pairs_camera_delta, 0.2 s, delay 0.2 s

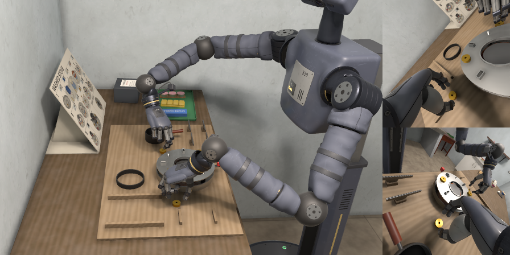R -104 54 1580, -5 88 48, 56 42 -71, 36, tips 14 21 124, 24 72 126, 7 72 126, -10 40 66, -22 39 60. L -43 207 1318, -5 87 49, 97 16 -18, 35, tips 15 -22 125, 24 -72 125, 6 -72 125, -10 -40 66, -21 -39 59. Base. Camera 1732, 5 -87 -48

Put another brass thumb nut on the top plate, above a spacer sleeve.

R: position x=+0 y=+0 z=+0 rotation rx=+0.1 ry=+0.0 rz=+0.1 grip=+1 thumb thumb_x=+0 thumb_y=+0 thumb_z=+0 index index_x=+0 index_y=+0 index_z=+0 middle middle_x=+0 middle_y=+0 middle_z=+0 ring ring_x=+0 ring_y=+0 ring_z=+0 little little_x=+0 little_y=+0 little_z=+0 | L: position x=-1 y=+23 z=+13 rotation rx=+0.0 ry=+0.0 rz=+0.0 grip=-16 thumb thumb_x=+0 thumb_y=-9 thumb_z=+0 index index_x=+0 index_y=+8 index_z=+0 middle middle_x=+0 middle_y=+9 middle_z=+0 ring ring_x=+0 ring_y=+0 ring_z=+0 little little_x=+0 little_y=+0 little_z=+0 | base forward=+0 left=+0 turn_left=+0.0
